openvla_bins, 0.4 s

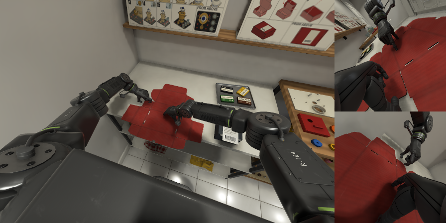R 19 44 736, -1 57 82, -78 -51 35, 61, tips 13 -11 103, 13 88 104, 5 37 62, -8 34 56, -18 33 50. L -147 -59 801, 10 58 81, -98 -6 17, 28, tips 13 -11 91, 13 -67 91, 5 -37 63, -8 -34 55, -18 -33 50. Base. Head 18 55. Camera 1419, 0 -57 -82

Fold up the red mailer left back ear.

128 128 128 128 128 128 146 128 128 128 128 128 128 128 128 128 128 128 128 128 128 128 128 131 134 128 128 128 90 128 128 128 128 128 128 128 128 128 128 128 128 128 128 128 128 128 128 128 128
